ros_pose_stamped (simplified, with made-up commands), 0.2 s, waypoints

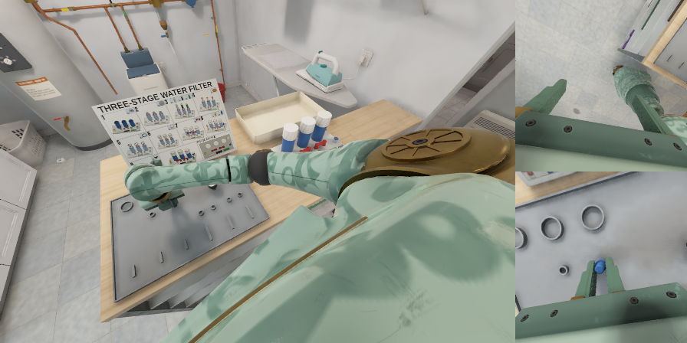R 507 -25 37, 28 -4 -96, -24 -97 -3, 16. L 318 466 334, 0 0 -100, 0 -100 0, 110. Base. Head -43 52. Camera 99 -51 575, 44 -42 -79, -69 -73 0
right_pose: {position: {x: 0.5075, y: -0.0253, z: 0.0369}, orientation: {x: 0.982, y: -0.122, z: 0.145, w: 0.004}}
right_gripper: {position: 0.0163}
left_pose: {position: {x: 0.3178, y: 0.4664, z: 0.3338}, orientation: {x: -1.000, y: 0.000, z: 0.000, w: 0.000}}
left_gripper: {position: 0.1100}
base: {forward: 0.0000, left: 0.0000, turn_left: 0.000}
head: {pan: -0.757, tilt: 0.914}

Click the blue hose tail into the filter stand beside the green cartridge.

right_pose: {position: {x: 0.5076, y: -0.0253, z: 0.0422}, orientation: {x: 0.982, y: -0.123, z: 0.146, w: 0.003}}
right_gripper: {position: 0.0004}
base: {forward: -0.0001, left: 0.0000, turn_left: 0.000}
head: {pan: -0.755, tilt: 0.914}
